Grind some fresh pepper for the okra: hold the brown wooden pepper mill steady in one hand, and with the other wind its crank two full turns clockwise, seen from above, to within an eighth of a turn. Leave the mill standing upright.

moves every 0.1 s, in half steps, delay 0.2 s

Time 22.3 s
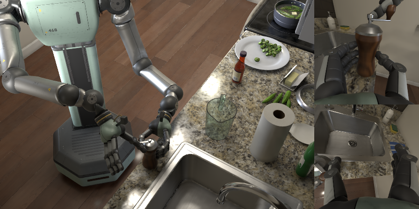C548 R476742409555551434445464425126t500425645i523574647m500574647r477574647e365724484 L493770436469504405405500531038t500529644i523471646m500473646r477473646e480780568

hold
hold
hold
hold
hold
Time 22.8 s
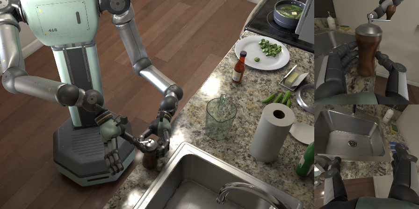C548 R476742409555551434445464425126t500424645i523574647m500574647r477574647e365724484 L493770436469504405405500531038t500529644i523471646m500473646r477473646e480780568

Rt500498500
hold
hold
hold
Rt500501500
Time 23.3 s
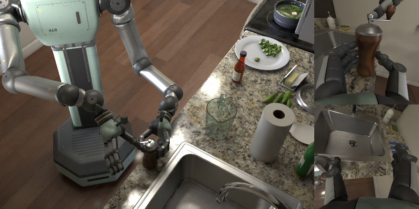C548 R476742409555551434445464425126t500423645i523574647m500574647r477574647e365724484 L493770436469504405405500531038t500529644i523471646m500473646r477473646e480780568

hold
Rt500501500
hold
hold
hold
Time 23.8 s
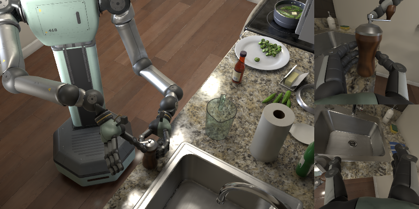C548 R476742409555551434445464425126t500424645i523574647m500574647r477574647e365724484 L493770436469504405405500531038t500529644i523471646m500473646r477473646e480780568

hold
hold
hold
hold
hold
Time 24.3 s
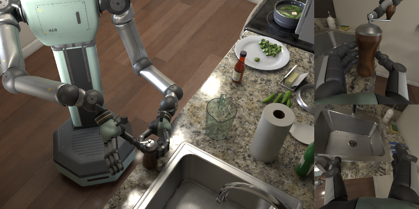C548 R476742409555552434445464425126t500425645i523574647m500574647r477574647e365724484 L493770436469504405405500531038t500529644i523471646m500473646r477473646e480780568

hold
hold
hold
hold
hold
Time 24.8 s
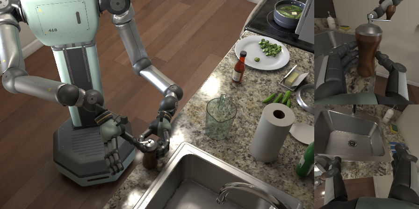C548 R476742409555552434445464425126t500425645i523574647m500574647r477574647e365724484 L493770436469504405405500531038t500529644i523471646m500473646r477473646e480780568

hold
hold
hold
Rt500499499
hold
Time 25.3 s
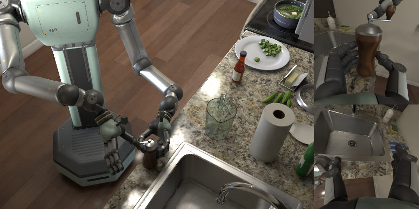C548 R476742409555552434445464425126t500425645i523574647m500574647r477574647e365724484 L493770436469504405405500531038t500529644i523471646m500473646r477473646e480780568

hold
hold
hold
hold
R499500502500500500500
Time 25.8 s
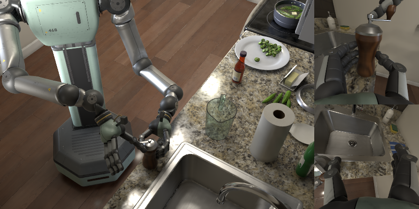C548 R476742409555552434445464425126t500425645i523574647m500574647r477574647e365724484 L493770436469504405405500531038t500529644i523471646m500473646r477473646e480780568

hold
R498498503
hold
hold
hold
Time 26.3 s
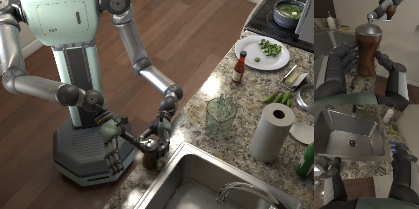C548 R476742409555552435445464425126t500425645i523574647m500574647r477574647e365724484 L493770436469504405405500531038t500529644i523471646m500473646r477473646e480780568

hold
hold
hold
hold
hold
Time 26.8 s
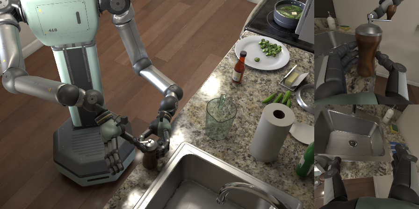C548 R476742409555552434445464425126t500425645i523574647m500574647r477574647e365724484 L493770436469504405405500531038t500529644i523471646m500473646r477473646e480780568

Rt500498500
hold
Rt500499500
hold
R497498501t500502501
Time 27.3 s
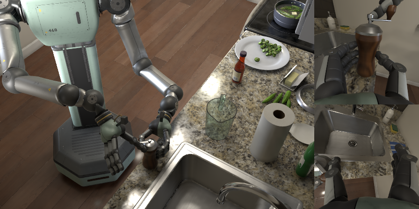C548 R476742409555552434445464425126t500423644i523574647m500574647r477574647e365724484 L493770436469504405405500531038t500529644i523471646m500473646r477473646e480780568

Rt500501500
Rt500501500
hold
hold
hold
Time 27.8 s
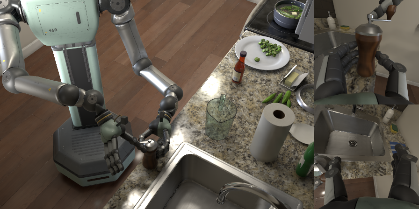C548 R476742409555552434445464425126t500424645i523574647m500574647r477574647e365724484 L493770436469504405405500531038t500529644i523471646m500473646r477473646e480780568

hold
hold
hold
hold
hold
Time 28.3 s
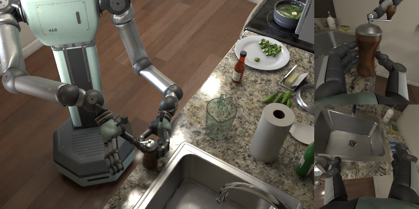C548 R476742409555552434445464425126t500424645i523574647m500574647r477574647e365724484 L493770436469504405405500531038t500529644i523471646m500473646r477473646e480780568

hold
hold
hold
hold
hold
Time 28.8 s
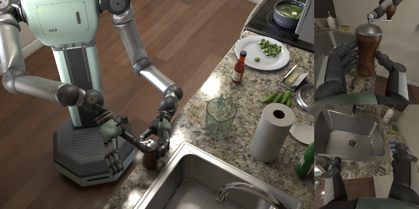C548 R476742409555552434445464425126t500424645i523574647m500574647r477574647e365724484 L493770436469504405405500531038t500529644i523471646m500473646r477473646e480780568

hold
hold
hold
hold
hold
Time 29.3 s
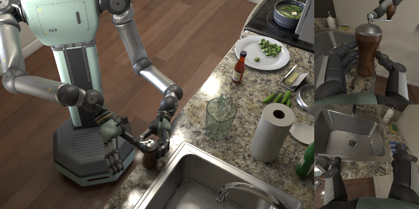C548 R476742409555552434445464425126t500424645i523574647m500574647r477574647e365724484 L493770436469504405405500531038t500529644i523471646m500473646r477473646e480780568

hold
hold
hold
hold
hold
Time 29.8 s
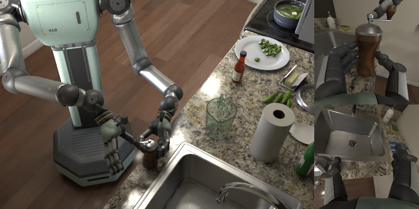C548 R476742409555552434445464425126t500424645i523574647m500574647r477574647e365724484 L493770436469504405405500531038t500529644i523471646m500473646r477473646e480780568

R499492494
R499484490
R496472495500498500500 L496504502
R492464502 L496502502503498499500
R481456512500496500500 L502490508503496499500
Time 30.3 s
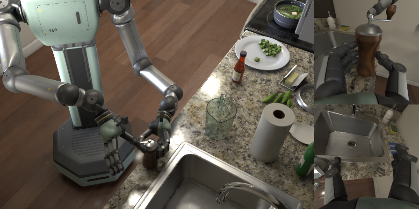C548 R476739407555552435445464425126t500424645i523574647m500574647r477574647e366722484 L493770436469504405405500531038t500529644i523471646m500473646r477473646e480780568

R469452521500496500500 L514480520502492501500
R458458526500496500500e469498490 L529474541500488500500
R452464532500494500500e461504490 L542476561500484500500
R447474536500494500500e459512494 L553480575500482500500
R447482536e460518496 L558486581500480500500
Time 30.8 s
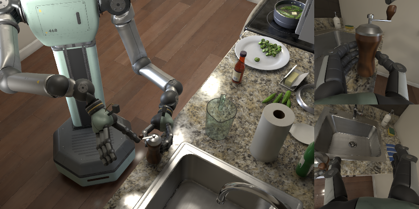C548 R468728412558552437448464423126t500424645i523574647m500574647r477574647e358722482 L499766443477506403403500523038t500529644i523471646m500473646r477473646e479782575

R449488534500496500500e463516499 L557492582500480500500
R449492534502494501500 L556496584500480500500
R446494535503494499500 L555496586498480499500
R445494536501496498500 L555496586498480499500
R445498536500496500500 L557496587500478500500
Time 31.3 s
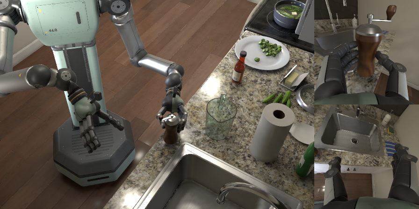C548 R454725422561552440452464420126t500424645i523574647m500574647r477574647e347727481 L516764466496507400400500504038t500529644i523471646m500473646r477473646e474784593

R447500536500494500500 L555496586500478500500e473500544
R450500532 L555498586500480500500
R457500528502496501500 L555498583498480499500
R468500522 L557498582498480499500
R475500518500498500500 L559496583500480500500
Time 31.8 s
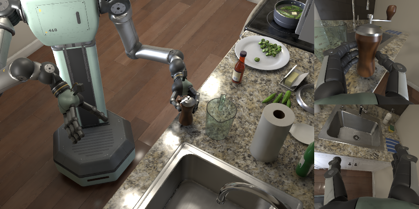C548 R440725430563552442455464418126t500424645i523574647m500574647r477574647e336732483 L532764490516507402401500484038t500529644i523471646m500473646r477473646e468784607

R485500509 L562496583500478500500
L564498579498478499500
L568498572498480499500
R499498502 L573498568500480500500
L575500553500480500500
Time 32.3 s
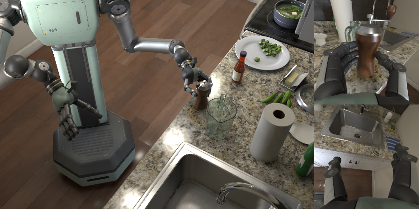C548 R437725432564552443456464418126t500424645i523574647m500574647r477574647e334733483 L551764512535506407406500465038t500529644i523471646m500473646r477473646e464782617

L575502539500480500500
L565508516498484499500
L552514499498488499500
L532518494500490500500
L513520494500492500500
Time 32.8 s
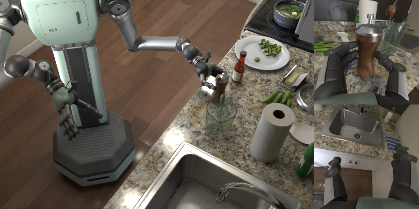C548 R437725433564552443456464418126t500424645i523574647m500574647r477574647e334733483 L570767520549506413413500451038t500529644i523471646m500473646r477473646e469781614

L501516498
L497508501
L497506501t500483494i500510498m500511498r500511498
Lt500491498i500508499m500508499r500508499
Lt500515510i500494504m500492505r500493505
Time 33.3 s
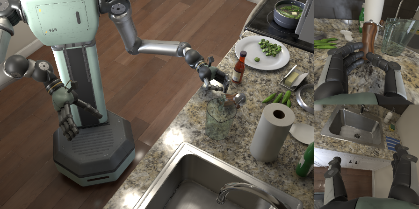C548 R437725433564552443456464418126t500424645i523574647m500574647r477574647e334733483 L572771519552506415415500448000t500504635i523485642m500489642r477489642e468782612

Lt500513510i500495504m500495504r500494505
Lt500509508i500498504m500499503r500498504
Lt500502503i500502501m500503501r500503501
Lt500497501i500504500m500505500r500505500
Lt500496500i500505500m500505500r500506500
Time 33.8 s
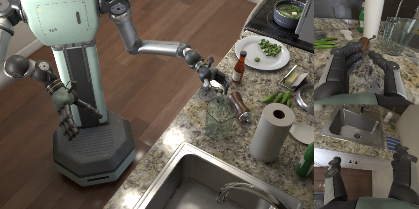C548 R437725433564552443456464418126t500424645i523574647m500574647r477574647e334733483 L572771519552506415415500448010t500513645i523484647m500486647r477487647e468782612

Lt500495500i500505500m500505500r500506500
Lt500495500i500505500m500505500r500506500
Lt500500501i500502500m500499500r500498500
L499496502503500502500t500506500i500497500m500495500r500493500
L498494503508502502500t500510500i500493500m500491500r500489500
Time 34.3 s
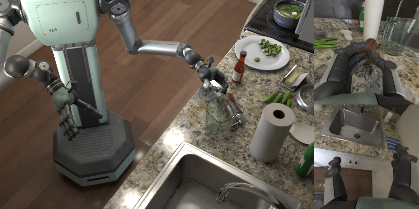C548 R437725432564552443456464418126t500424645i523574647m500574647r477574647e334733483 L572771519552506415415500448000t500508645i523490647m500492647r477494647e468782612

L497492505513504506500t500512500i500490500m500489500r500488500
L497490505518506509500t500513500i500489500m500489500r500488500
L499488506523508509500t500513500i500488500m500488500r500488500
L499488506526508511500t500513500i500488500m500488500r500488500
L500488504528508512500t500512500i500488500m500488500r500488500
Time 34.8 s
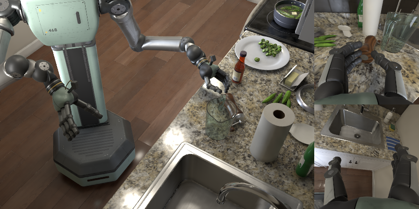C548 R437725433564552443456464418126t500424645i523574647m500574647r477574647e334733483 L572770520548521415412502452028t500524645i523477647m500477647r477478647e477779617

L500488504528508512500t500512500i500488500m500488500r500488500
L500486504528510512500t500512500i500488500m500489500r500488500
L501486503527510514500t500513500i500488500m500488500r500488500
L502486501527510514500t500512500i500490500m500490500r500490500
L503486499528510512500
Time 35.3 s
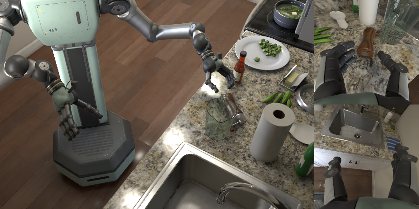C548 R437725433564552443456464418126t500424645i523574647m500574647r477574647e334733483 L572768521537548420409502459063t500541646i523460647m500460647r477460647e498766623

L504488498526508511500e581426498
L502490497521508511500e569428498
L499492497518508509500
L499494497515506507500
L501502494
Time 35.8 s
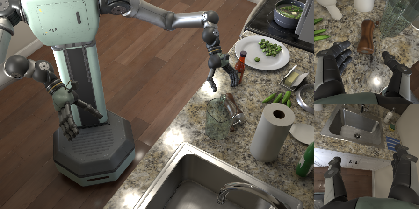C548 R437725432564552443456464418126t500424645i523574647m500574647r477574647e334733483 L574766520525568430406500467077t500548645i523454647m500454647r477454647e517749622

L504512486
L505522477502500501500
L507526474
L508528472
L507526474
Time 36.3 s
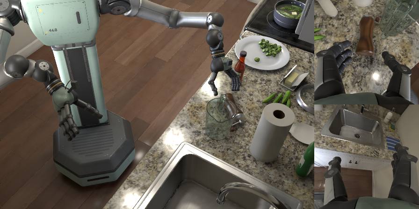C548 R437725432564552443456464418126t500424645i523574647m500574647r477574647e333733483 L575771515522571433405500468077t500549645i523454647m500454647r477454647e520746619

L505518480
L503514488
L500506493
hold
hold
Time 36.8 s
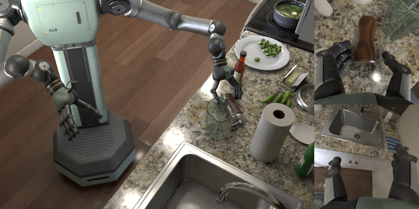C548 R437725432564552443456464418126t500424645i523574647m500574647r477574647e334733483 L577777510522571433405500468077t500549645i523454647m500454647r477454647e521747616

Lt500499500
Lt500496500i500504500m500504500r500503500
Lt500495500i500505500r500504500
Lm500504500
Li500505500m500505500r500504500
Lt500497500i500505500m500505500r500505500
Lt500496500i500505500m500505500
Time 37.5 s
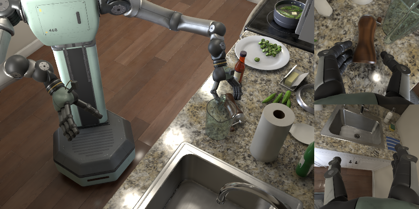C548 R437725432564552443456464418126t500424645i523574647m500574647r477574647e333733483 L577776510522571433405500468069t500544645i523459647m500458647r477458647e521747616

Li500505500m500505500r500505500
Lt500496500i500505500m500505500r500500499
Lt500496500i500505500m500505500
Lt500495500i500505500m500505500r500498500
Lt500495499i500505499m500505499
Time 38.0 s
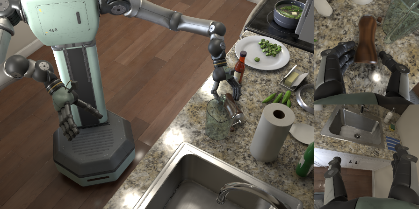C548 R437725432564552443456464418126t500424645i523574647m500574647r477574647e333733483 L577776510522571433405500468057t500540645i523466647m500465647r477461646e521747616

Lt500495499i500505499m500506499
Lt500499500i500505500m500501500
Li500504500
Li500504501
Li500504500
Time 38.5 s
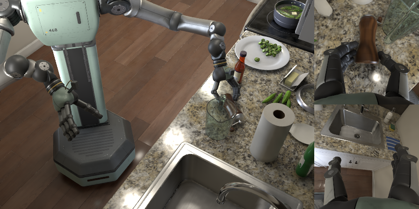C548 R437725432564552443456464418126t500424645i523574647m500574647r477574647e333733483 L577776510522571433405500468052t500537645i523473646m500468647r477460647e521747616

Li500505500
Li500505500
Li500505500
Li500505500
Li500505500
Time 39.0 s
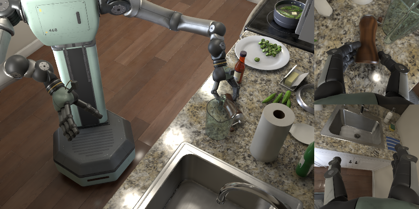C548 R437725432564552443456464418126t500424645i523574647m500574647r477574647e334733483 L577776510522571433405500468052t500537645i523479647m500467647r477460647e521747616

Lt500497500i500501500r500501500
Lt500492498i500502498m500504499r500504499
Lt500487497i500505498m500507499r500506499
Lt500486497i500507498r500506500
Lt500486498i500509498m500509499r500505500
Li500510497m500510498
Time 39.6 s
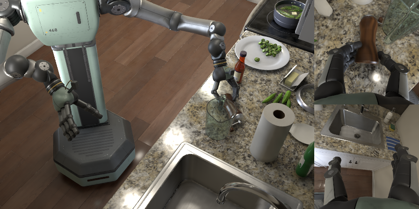C548 R437725432564552443456464418126t500424645i523574647m500574647r477574647e334733483 L577776510522571433405500468049t500535645i523480647m500468647r477464646e521747616

Lm500511498r500505499
Lt500487497
hold
hold
hold
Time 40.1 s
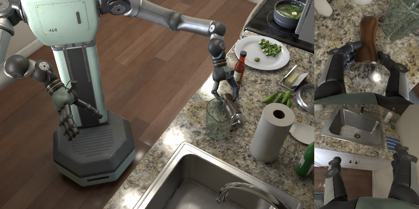C548 R437725432564552443456464418126t500424645i523574647m500574647r477574647e334733483 L577776510522571433405500468048t500534645i523480647m500468647r477465646e521747616

hold
L496496502
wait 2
L497498512
L497498524499500497500
L495498535
L493498542
L490498543
L489498540
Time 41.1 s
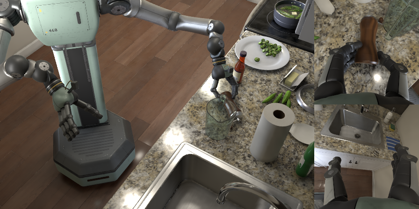C548 R437725432564552443456464418126t500424645i523574647m500574647r477574647e333733483 L576776515523570433405501468048t500534645i523481647m500468647r477465646e518749620

L489498538
L489498533
L490498527e492494521
L493498519t500490498i500507498m500507498r500503499e498486522
L495498511t500497500i500502500m500503500r500501500
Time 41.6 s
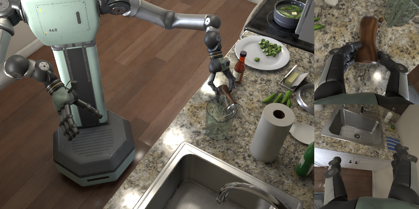C548 R437725432564552443456464418126t500424645i523574647m500574647r477574647e334733483 L574776525523570433405501468048t500534645i523481647m500468647r477465646e513751626

Lt500501500i500499500m500499500r500499500
hold
Lt500501500i500499500m500499500r500499500
Li500498500m500499500r500499500
Lt500503500i500496500m500497500r500497500
Lt500507500i500491500m500494500r500493500
Lt500511500i500485500m500491500r500490501
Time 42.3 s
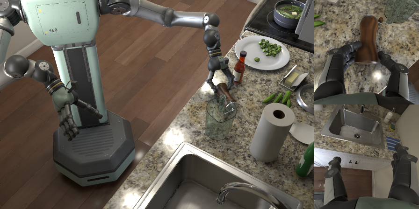C548 R437725432564552443456464418126t500424645i523574647m500574647r477574647e334733483 L574776527523570433405501468053t500537645i523479647m500466647r477464646e513749628

Li500483500m500492500r500491501
Lt500505500i500485500r500495500
Lt500501500r500499500
Lt500499500r500501500
Lr500502500
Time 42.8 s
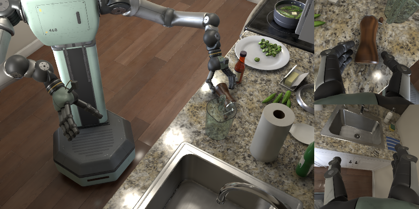C548 R437725433564552443456464418126t500424645i523574647m500574647r477574647e334733483 L574776527523570433405501468072t500547645i523459647m500457647r477453647e513749628

Lr500503500
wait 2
R496496502 L496494502
R496488502e502488501 L496486502e501488498
R497474501e502476501 L497474501e501474498
R496462502e502464501 L497464501e501462498
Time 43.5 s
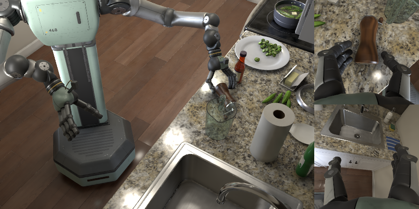C548 R437725433564552443456464418126t500424645i523574647m500574647r477574647e334732483 L574776527523570433405501468072t500546645i523457647m500457647r477456647e513749628

R498454503e503458499 L496454502e504456498
R498446503e505450496 L498444503e507452497
R496448502e505450496 L499446502e507454497
R497456501e503458499 L497456501e504458498
R497458501e503460499 L497458501e502458497
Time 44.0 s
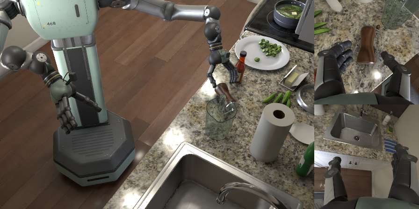C548 R437713433564552443456464418126t500424645i523574647m500574647r477574647e334720483 L574764527523570433405501468072t500546645i523457647m500457647r477456647e514737628

R498456503e502460501 L497456501e502458497
R498456503e502458501 L496456502e501458498
R496458502e502460501 L496458502e501458498
R496458502e500458500 L499456502e501456498
R496458502e500458500 L499456502e504456498
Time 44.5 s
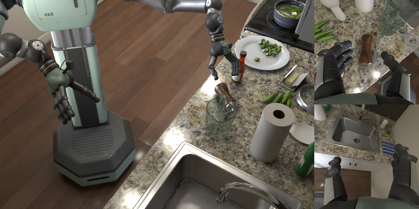C548 R437702433564552443456464418126t500424645i523574647m500574647r477574647e334709483 L574753527523570433405501468072t500546645i523457647m500457647r477456647e513725628

R497458501e503460499 L496456502e504458498
R497458501e503460499 L496458502e502460497
R498458503e503460499 L497458501e502460497
R496458502e502460501 L497458501e502458497
R496462502e501464503 L496462502e501460498
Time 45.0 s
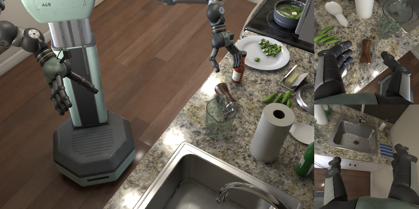C548 R437690432564552443456464418126t500424645i523574647m500574647r477574647e334698483 L574741527523570433405501468072t500546645i523457647m500457647r477456647e514714628

R496470502e498468503 L498470503e498464499
R496480502e498480503 L498480503e498474499
hold
hold
hold
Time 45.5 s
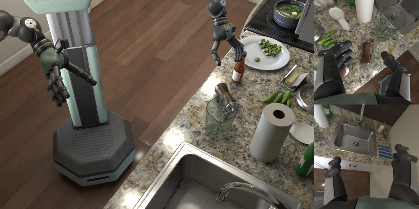C548 R437683432564552443456464418126t500424645i523574647m500574647r477574647e333691484 L574734527523570433405501468072t500546645i523457647m500457647r477456647e513707628

hold
hold
L497504498505500503500t500498500i500502500m500502500r500502500
L500514493511500505500t500495500i500504500m500504500r500505500
L503526488516502508500
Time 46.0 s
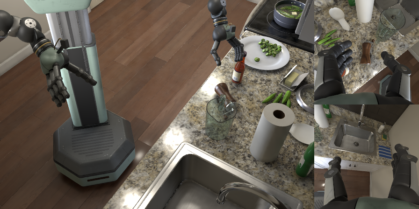C548 R437683432564552443456464418126t500424645i523574647m500574647r477574647e333691483 L573735527522572434405500468071t500546645i523457647m500457647r477456647e514706628

L502536485523502512500t500499500i500501500m500500499r500500499e553444471
L504542482528502512500t500494499i500503499m500503499r500503499e564422464
L503546480532502513500t500500499i500500499m500500499r500501500e566418449
L502548482532502513500t500495500i500503500m500503500r500503500
L502544482530502512500t500501500i500500501m500500501r500500501e550434423
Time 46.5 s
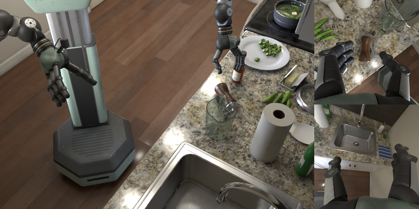C548 R437683432564552443456464418126t500424645i523574647m500574647r477574647e334691483 L575746522512587452405497470062t500540645i523461646m500461646r477461646e528691619

L501534487524502510500e535446432
L501522494516500508500t500501500i500499500r500499500e524460446
L501518498513500506500e515476453
L499518497513500506500m500500499
L501518498513500506500
